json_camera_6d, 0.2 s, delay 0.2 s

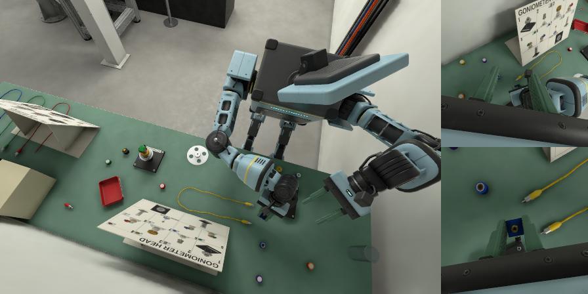R 181 290 871, -25 71 66, -84 -50 22, 25. L 257 175 569, -64 60 48, -46 -80 38, 48. Base. Camera 986, 3 -43 -90
{"right": {"position": [0.181, 0.290, 0.871], "rotation": [-0.486, 0.492, -0.723, -0.836, -0.502, 0.221], "gripper": 0.025}, "left": {"position": [0.257, 0.175, 0.569], "rotation": [-0.613, -0.020, -0.790, -0.460, -0.803, 0.378], "gripper": 0.048}, "base": [0.000, 0.000, 0.000]}

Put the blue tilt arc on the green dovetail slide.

{"right": {"position": [0.158, 0.236, 0.866], "rotation": [-0.236, 0.599, -0.765, -0.961, -0.261, 0.092], "gripper": 0.013}, "left": {"position": [0.257, 0.175, 0.569], "rotation": [-0.613, -0.020, -0.790, -0.461, -0.803, 0.378], "gripper": 0.048}, "base": [0.000, 0.000, 0.000]}
